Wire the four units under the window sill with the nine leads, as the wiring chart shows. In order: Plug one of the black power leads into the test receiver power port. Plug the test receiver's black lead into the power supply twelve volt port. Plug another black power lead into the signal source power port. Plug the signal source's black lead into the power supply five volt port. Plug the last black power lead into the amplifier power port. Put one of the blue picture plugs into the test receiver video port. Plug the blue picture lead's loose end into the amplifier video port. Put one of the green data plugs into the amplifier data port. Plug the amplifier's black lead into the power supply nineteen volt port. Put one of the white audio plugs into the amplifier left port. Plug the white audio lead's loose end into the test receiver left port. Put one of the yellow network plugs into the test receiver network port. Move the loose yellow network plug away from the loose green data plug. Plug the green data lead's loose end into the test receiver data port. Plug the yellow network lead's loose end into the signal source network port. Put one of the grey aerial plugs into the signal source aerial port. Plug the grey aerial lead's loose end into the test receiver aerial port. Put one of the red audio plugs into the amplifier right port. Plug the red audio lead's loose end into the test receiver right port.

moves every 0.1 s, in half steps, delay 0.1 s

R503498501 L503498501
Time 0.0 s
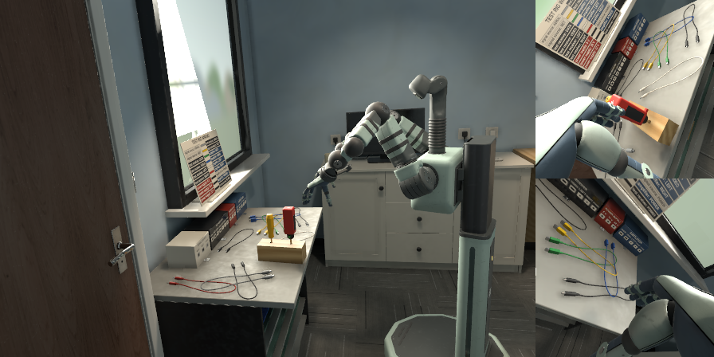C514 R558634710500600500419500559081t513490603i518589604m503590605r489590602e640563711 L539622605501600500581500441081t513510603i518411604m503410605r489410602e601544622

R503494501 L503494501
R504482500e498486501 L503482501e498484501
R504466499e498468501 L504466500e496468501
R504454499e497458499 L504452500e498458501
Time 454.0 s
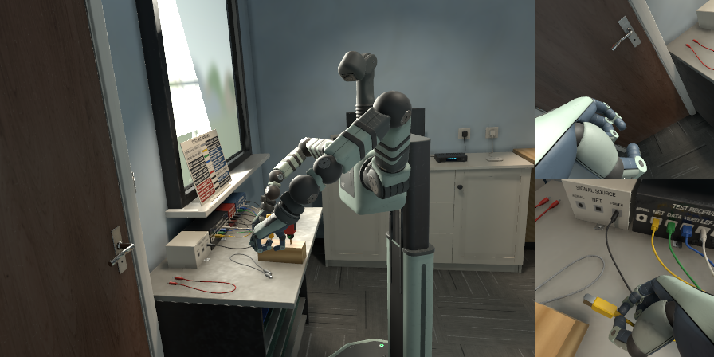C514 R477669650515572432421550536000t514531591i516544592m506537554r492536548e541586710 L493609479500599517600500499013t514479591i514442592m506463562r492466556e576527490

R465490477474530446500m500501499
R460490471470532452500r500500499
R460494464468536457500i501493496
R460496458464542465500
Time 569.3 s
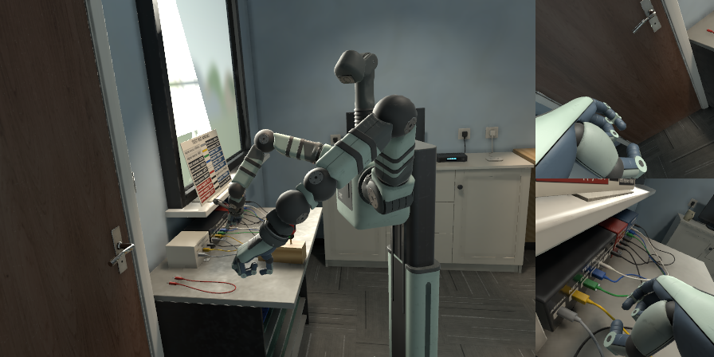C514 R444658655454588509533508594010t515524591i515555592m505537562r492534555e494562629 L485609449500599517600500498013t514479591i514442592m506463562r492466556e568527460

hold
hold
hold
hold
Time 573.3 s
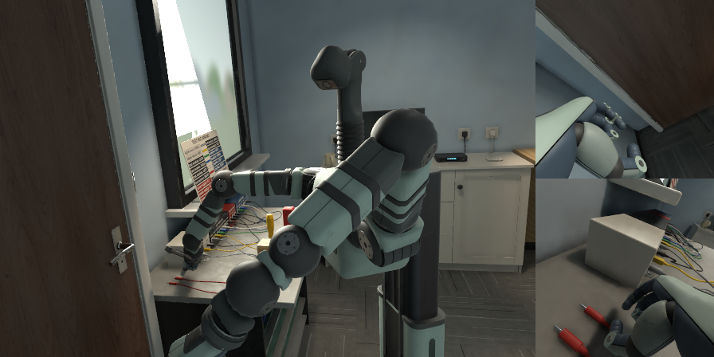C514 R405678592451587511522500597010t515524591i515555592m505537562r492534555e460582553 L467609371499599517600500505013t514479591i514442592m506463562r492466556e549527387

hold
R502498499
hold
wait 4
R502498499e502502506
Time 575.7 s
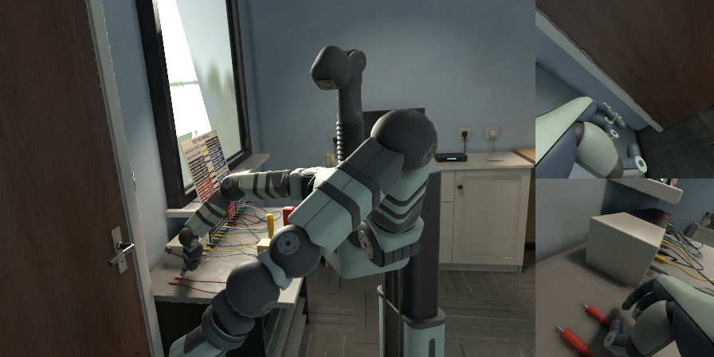C514 R404679592451586511526502597008t515524590i515554591m505537562r492534555e464591565 L467609371499599517600500505013t514479591i514442592m506463562r492466556e549527387

R493520503496508501500
R492520501
R494518502
R499512503
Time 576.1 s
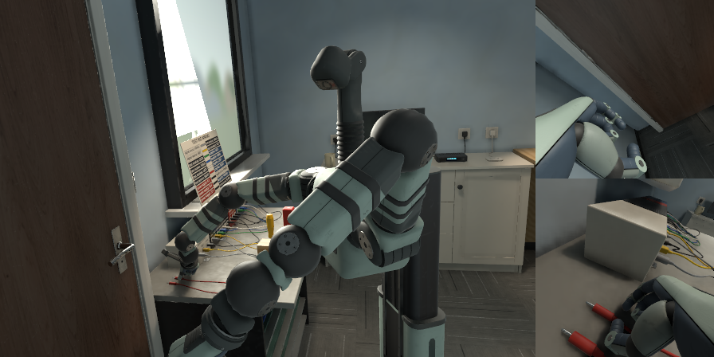C514 R401683592451586511531505595008t515525591i515554592m505537562r492534555e463597561 L467609371499599517600500505013t514479591i514442592m506463562r492466556e549527387

hold
hold
R500498500
R500500500
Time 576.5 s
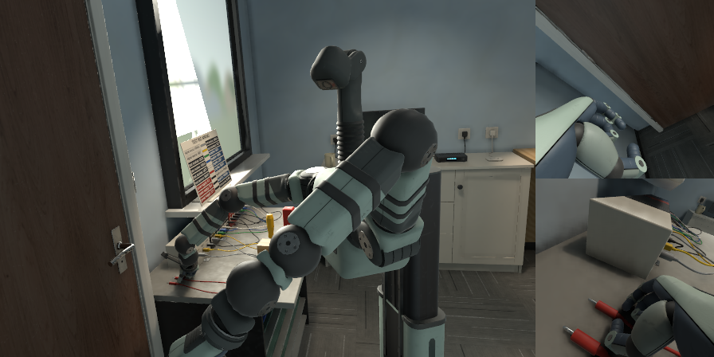C514 R401684593451586512531505595008t515525591i515554592m505537562r492534555e463598560 L467609371499599517600500505013t514479591i514442592m506463562r492466556e549527387

R502504499
R504504500
R504504500
R503504501
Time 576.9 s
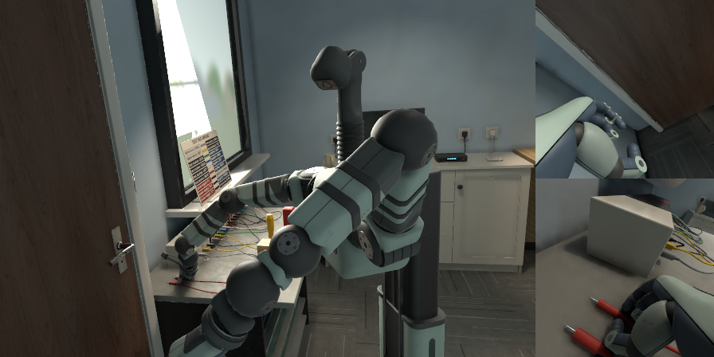C514 R401685593451586512531505595008t515525591i515554592m505537562r492534555e463598560 L467609371499599517600500505013t514479591i514442592m506463562r492466556e549527387

R502504499i500499500
R502506499t500503500i501496500
Rt500504500
R501504497497500499500i500496501
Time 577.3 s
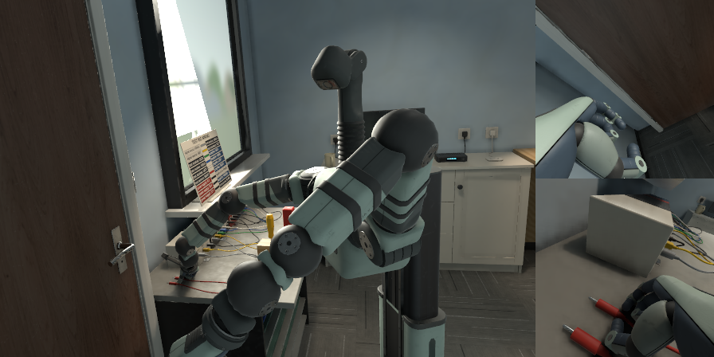C514 R401686593451586512531505595006t515526591i515552591m505537562r492534555e463599559 L467609370499599517600500505013t514479591i514442592m506463562r492466556e549527387

Rt500503500i500496501
Ri500496501
R502504499t500503500i500496501
Rt499503500i500496500
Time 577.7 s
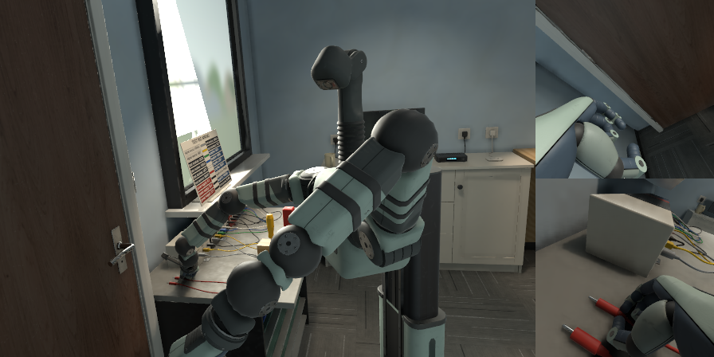C514 R401686593451586512532505595000t515529591i516547591m505537562r492534555e463599559 L467609370499599517600500505013t514479591i514442592m506463562r492466556e549527387

Rt500500499i500499499
Rt500503498i500498498m500500498r500500499
Rt500506497i501494497m500500497r500500497
R502504499
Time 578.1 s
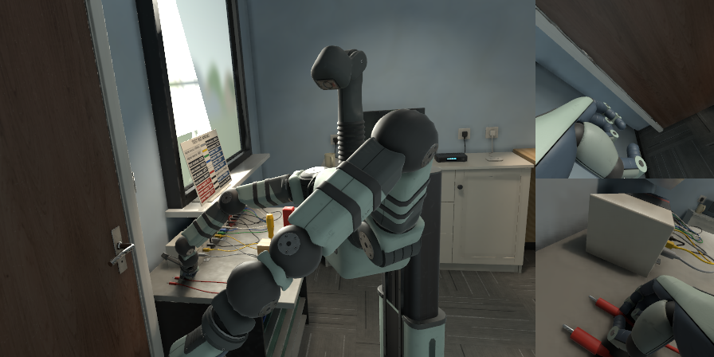C514 R401686593451586511531505595000t515530590i516546590m506537561r492534555e463599559 L467609370499599517600500505013t514479591i514442592m506463562r492466556e549527387

Rm500500497
Rr500500498
hold
R502506499m500500497r500500498
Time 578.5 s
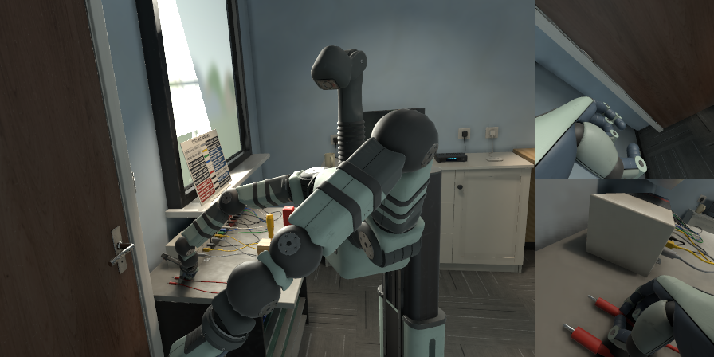C514 R401686593451586511531505595000t515530590i516545591m506537558r492534551e463599559 L467609370499599517600500505013t514479591i514442592m506463562r492466556e549527387

hold
Rr500500498
Rm500500498r500500498
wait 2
R503504501m500501498r500501499 L501498502
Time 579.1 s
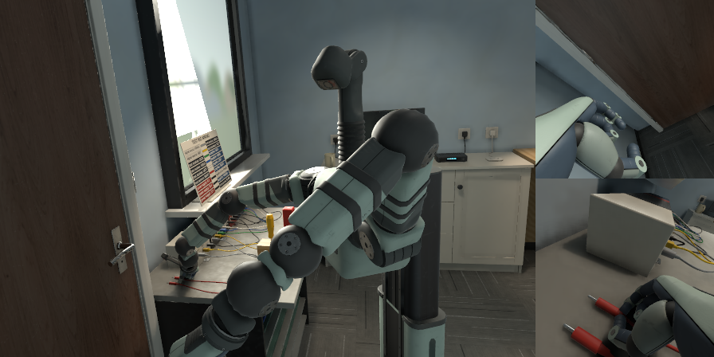C514 R401686593451586511531505595000t515531590i516545591m506537554r492534549e463599559 L467609370499599517600500505013t514479591i514442592m506463562r492466556e549527387

R503494501e500496496 L501488502e497490497
R502478499e500480496 L501472502e497474499
R503460501t501504498i501496498r500501499e499464496 L503458501e498462501
R505446502t500503499i500498499m500499501r500501500e498452501 L505448502e499458503
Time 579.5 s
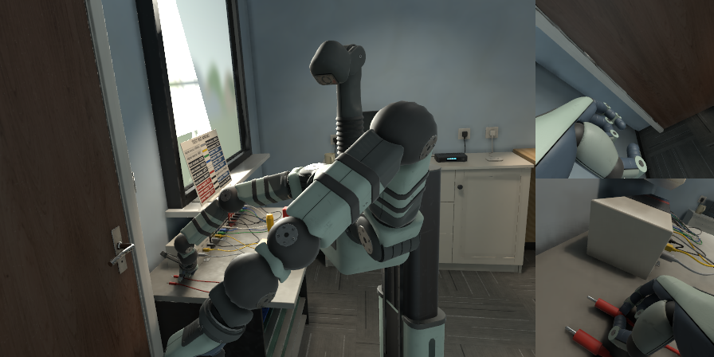C514 R401682593451587511531506595000t514530590i516545591m506538553r492535548e463594559 L467604370499599517600500505013t514479591i514442592m506463562r492466556e550522388

R504446500m500499502r500500501e500454500 L505450502e496458501
R503454501m500499503r500499502e499460498 L503454501e496460500
R502462499e500468494 L500462500e495464498
R500460500m500500502r500500502e500466494 L500462500e495462498
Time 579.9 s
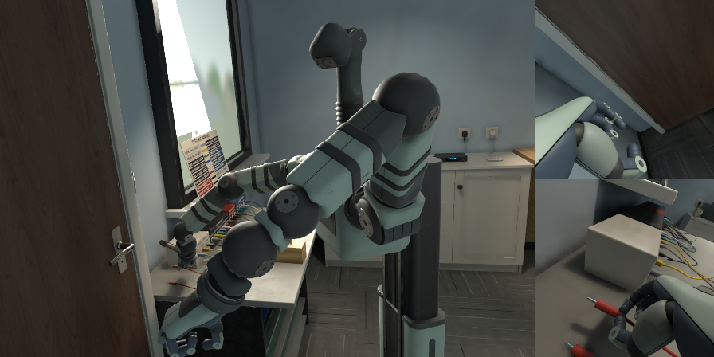C514 R401671593451587511531506595000t514530590i516545591m506537555r492535549e463584560 L467594371499599517600500505013t514479591i514442592m506463562r492466556e550513388

R502458499e500464496 L503460501e495460498
R504458500e500464496 L504458500e495460498
R505464502e499468492 L504464500e492462497
R503478501e500484489 L503478501e491474495
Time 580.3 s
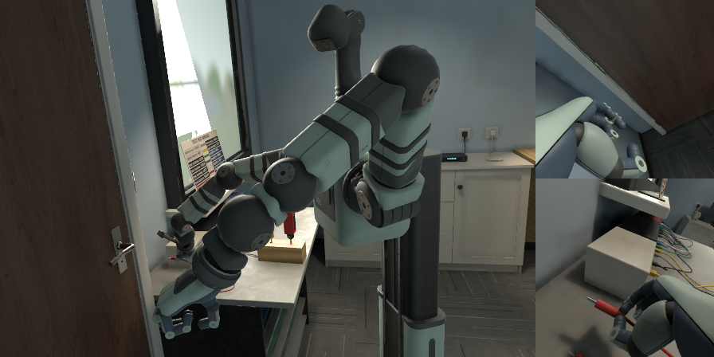C514 R401663593451587511531506595000t514530590i516545591m506537556r492535550e463577560 L467586370499599517600500505013t514479591i514442592m506463562r492466556e550506388

hold
hold
hold
hold
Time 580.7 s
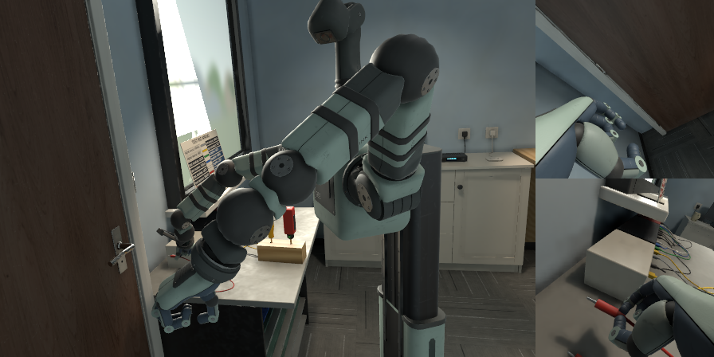C514 R401662593451587511531506595000t514530590i516545591m506537556r492535550e463575559 L467584370499599517600500505013t514479591i514442592m506463562r492466556e549503387

hold
R511474500497498510500
R517448495494494522500
R520434492491490527500i501497499
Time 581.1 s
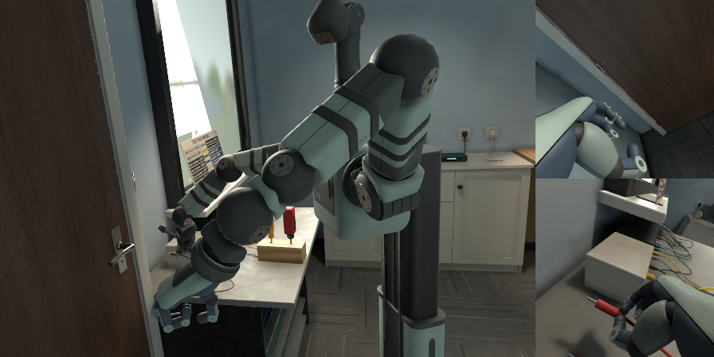C514 R402656592444583508529510595000t514530590i516545591m506537556r492535550e465567567 L467584370499599517600500505013t514479591i514442592m506463562r492466556e549502387

R523428493490490530500t501504498i501496498r500500499
R522426491490490530500t501505498m500500499r500500498
R522426489488488530500i500495497m500500498
R522420489486486536500t501506497i501494497r500501498
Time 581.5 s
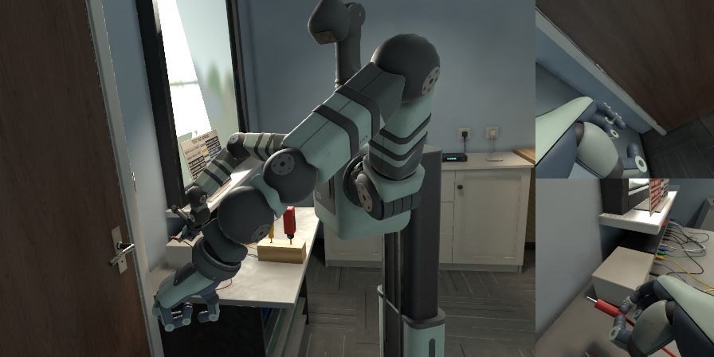C514 R406640590427568498517522596000t514531590i516545591m506537555r492535549e476554585 L467584371499599517600500505013t514479591i514442592m506463562r492466556e549502387

R522414489483484539500t501507497m500500498
R522416491481482540500m500501498
R522420491481484538500i501494497r500500499
R519426488480484536500
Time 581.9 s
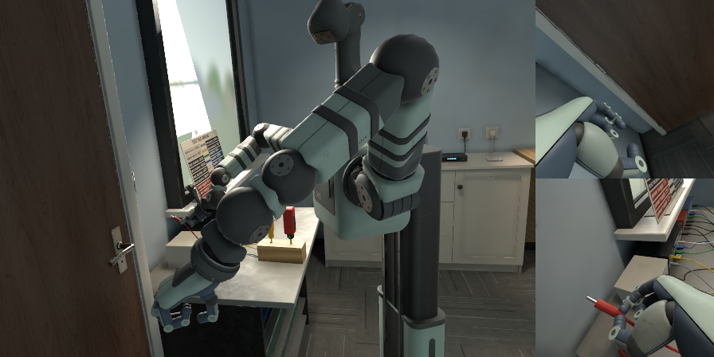C514 R409623587413546482499535594000t514531591i516545591m506538553r492536548e494553600 L467584371499599517600500505013t514479591i514442592m506463562r492466556e549502387

R516426487481482538500e634612539
R517420489483482537500
R517412495484482536500
R517408493486482534500
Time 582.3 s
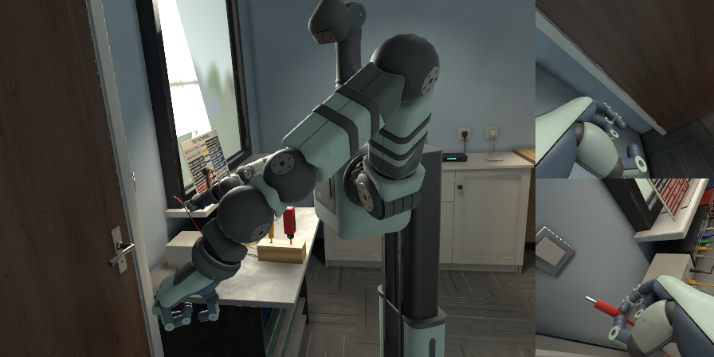C514 R413603584408514464474546585000t514531591i517545592m506538553r492536547e527576609 L467584371499599517600500505013t514479591i514442592m506463562r492466556e549503387

R517406493488480529500
R515406494490480523500
R514410497491480521500
R513408495489478522500t501504498i500496498
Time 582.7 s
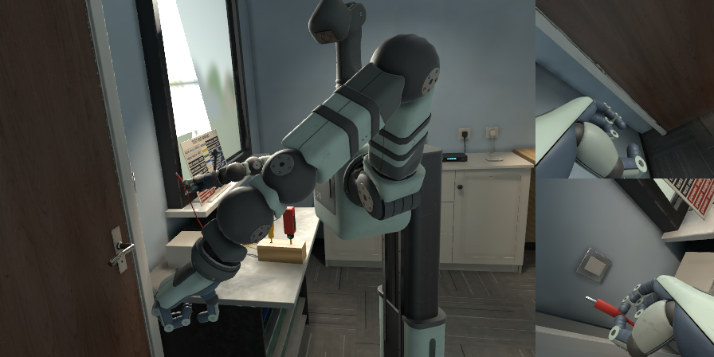C514 R416582582413493451453545576000t514531591i517545592m506538553r492536547e536581608 L467584371499599517600500505013t514479591i514442592m506463562r492466556e549503387

R515408494489480522500t501503498i500497498m500499501r500500501
R515410494491482521500m500499502r500499502
R511420496494484517500
R507426497495488515500i500497499m500500502
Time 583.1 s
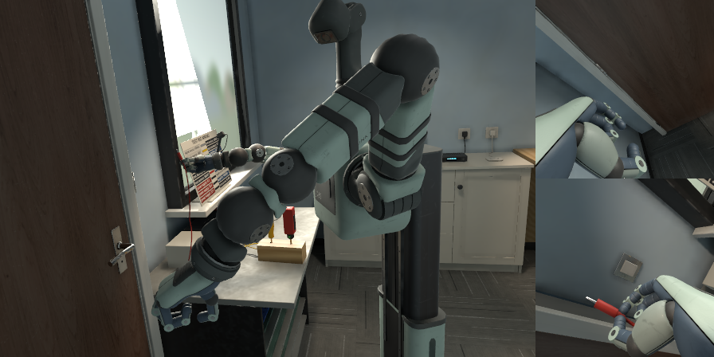C514 R419564581422478441438542566000t514530591i516545591m506537554r492535548e538582608 L467584371499599517600500505013t514479591i514442592m506463562r492466556e549503387

R506434498498494512500
R506438498500496511500
R506438498500496511500
R504438499501498508500
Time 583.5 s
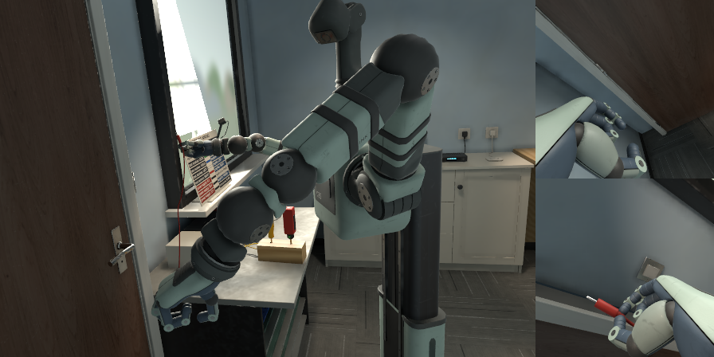C514 R420550580428471438431537562000t514530591i516545592m506537555r492535549e536581608 L467584371499599517600500505013t514479591i514442592m506463562r492466556e549503387

R504438499501498508500
R506442500501498508500
R506446498501496508500
R504458499500498506500
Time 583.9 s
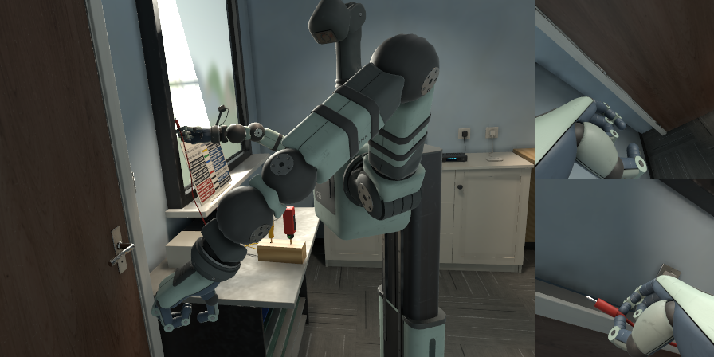C514 R421535580431466435427532561000t514530591i516545592m506537555r492535549e531577609 L467584371499599517600500505013t514479591i514442592m506463562r492466556e549503387

hold
R503494501
hold
hold
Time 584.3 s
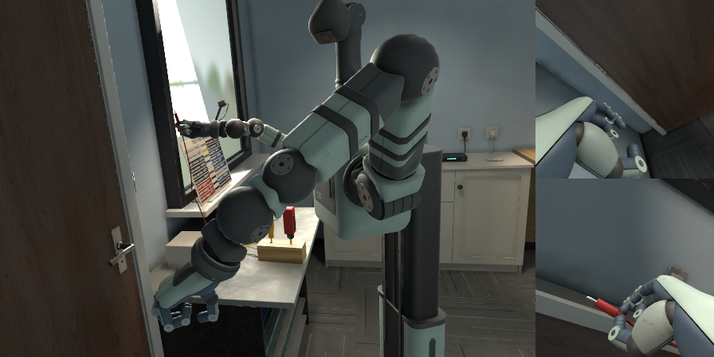C514 R420533580432466436427531561000t514530591i516545592m506537555r492535549e530576610 L467584371499599517600500505013t514479591i514442592m506463562r492466556e549503387

hold
hold
R506500498
hold
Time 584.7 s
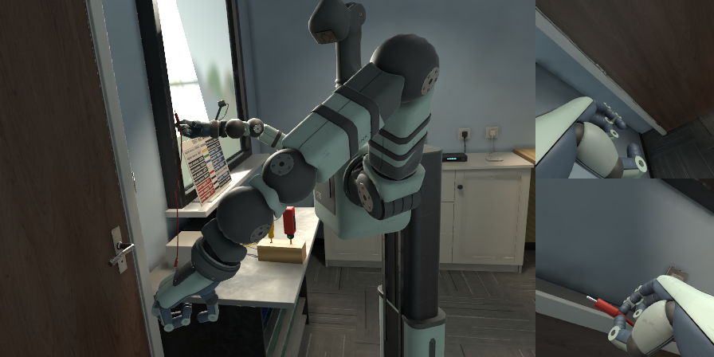C514 R421533580432466436427531561000t514530591i516545592m506537555r492535549e530576610 L467584371499599517600500505013t514479591i514442592m506463562r492466556e549503387

hold
hold
hold
hold
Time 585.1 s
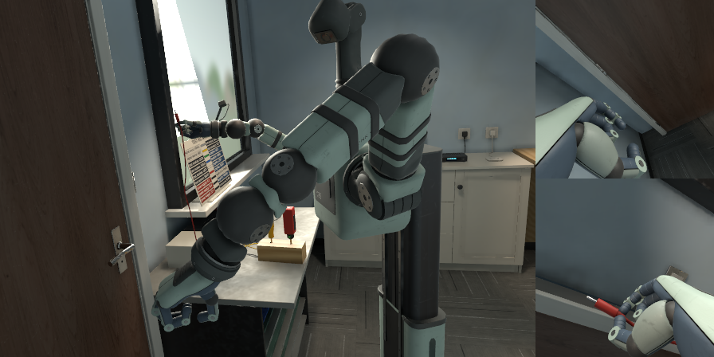C514 R421533580432466436427531561000t514530591i516545592m506537555r492535549e530576610 L467584371499599517600500505013t514479591i514442592m506463562r492466556e549503387

hold
hold
hold
hold
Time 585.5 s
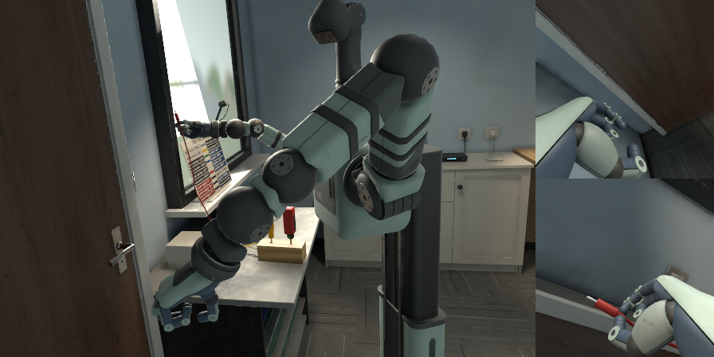C514 R421533580432466436427531561000t514530591i516545592m506537555r492535549e530576610 L467584371499599517600500505013t514479591i514442592m506463562r492466556e549503387

hold
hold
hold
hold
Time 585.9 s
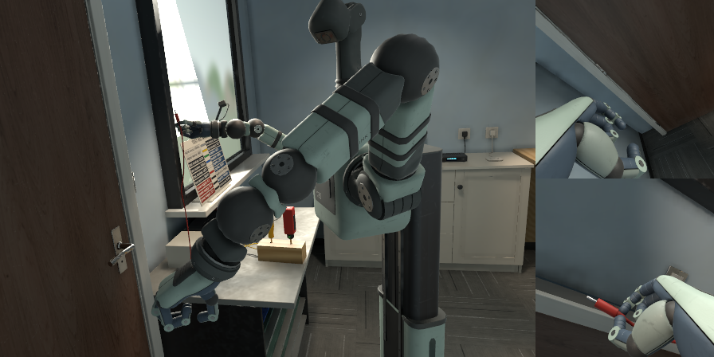C514 R421533580432466436427531561000t514530591i516545592m506537555r492535549e530576610 L467584371499599517600500505013t514479591i514442592m506463562r492466556e549503387

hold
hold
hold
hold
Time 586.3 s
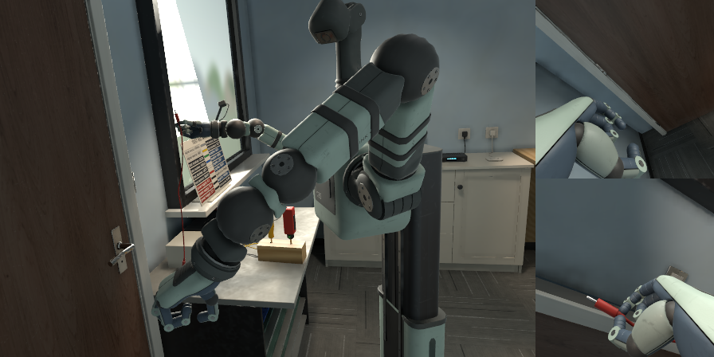C514 R421533580432466436427531561000t514530591i516545592m506537555r492535549e530576610 L467584371499599517600500505013t514479591i514442592m506463562r492466556e549503387

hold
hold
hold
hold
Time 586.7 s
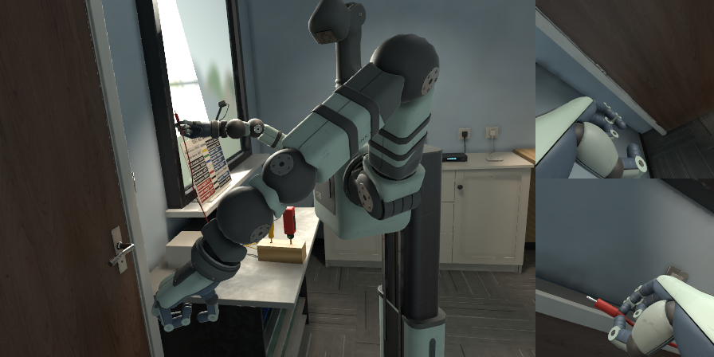C514 R421533580432466436427531561000t514530591i516545592m506537555r492535549e530576610 L467584371499599517600500505013t514479591i514442592m506463562r492466556e549503387

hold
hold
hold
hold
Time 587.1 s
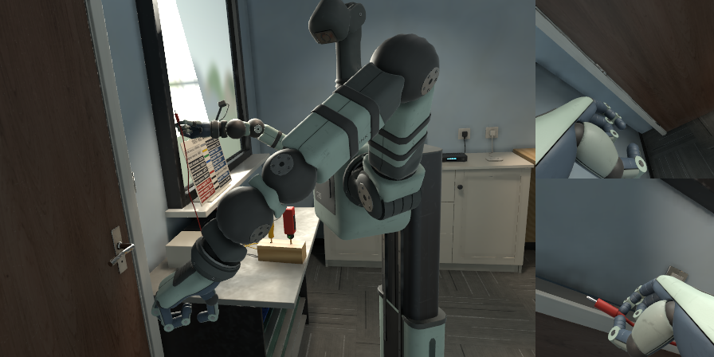C514 R421533580432466436427531561000t514530591i516545592m506537555r492535549e530576610 L467584371499599517600500505013t514479591i514442592m506463562r492466556e549503387

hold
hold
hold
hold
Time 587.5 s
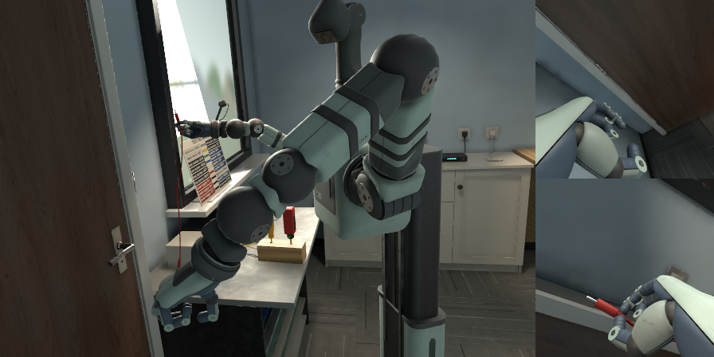C514 R421533580432466436427531561000t514530591i516545592m506537555r492535549e530576610 L467584371499599517600500505013t514479591i514442592m506463562r492466556e549503387

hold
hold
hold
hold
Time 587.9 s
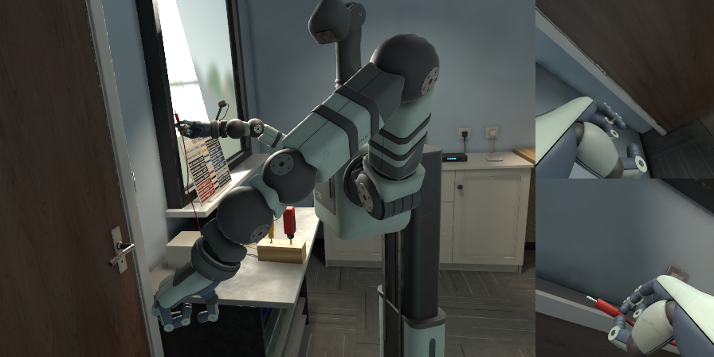C514 R421533580432466436427531561000t514530591i516545592m506537555r492535549e530576610 L467584371499599517600500505013t514479591i514442592m506463562r492466556e549503387

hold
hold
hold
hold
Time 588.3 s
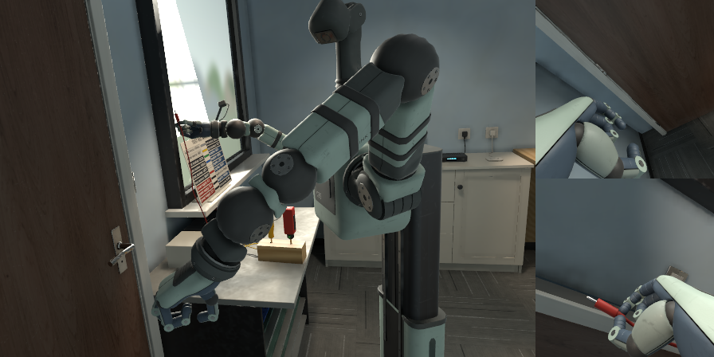C514 R421533580432466436427531561000t514530591i516545592m506537555r492535549e530576610 L467584371499599517600500505013t514479591i514442592m506463562r492466556e549503387

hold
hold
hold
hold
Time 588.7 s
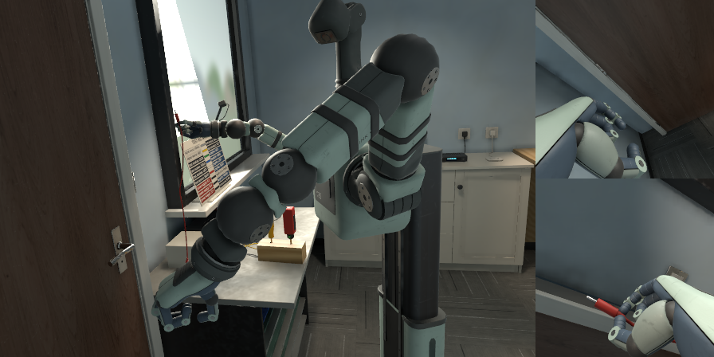C514 R421533580432466436427531561000t514530591i516545592m506537555r492535549e530576610 L467584371499599517600500505013t514479591i514442592m506463562r492466556e549503387

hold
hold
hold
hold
